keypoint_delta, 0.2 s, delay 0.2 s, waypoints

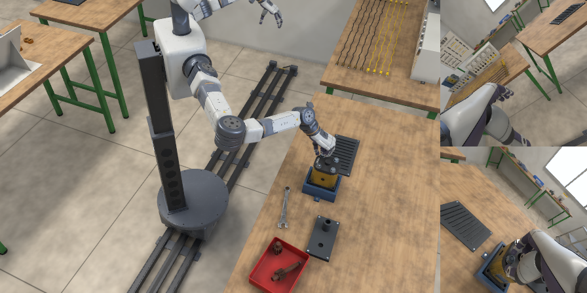R 383 1189 1071, -1 100 -1, 96 0 -28, 12, tips 14 28 124, 15 66 125, 7 43 68, -10 41 61, -22 39 55. L 254 1154 2054, 1 100 0, -92 0 39, 96, tips 15 10 123, 21 -103 125, 4 -104 126, -13 -104 122, -29 -103 103. Base. Camera 1372, -2 73 69, 100 3 0

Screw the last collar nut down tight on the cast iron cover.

R501501498494499490506499515t500499500i500499501m500500502r500501503l500500502 L502500500498499500497503500t500501500i501500501m500500500r500500500l500500500 B500500500
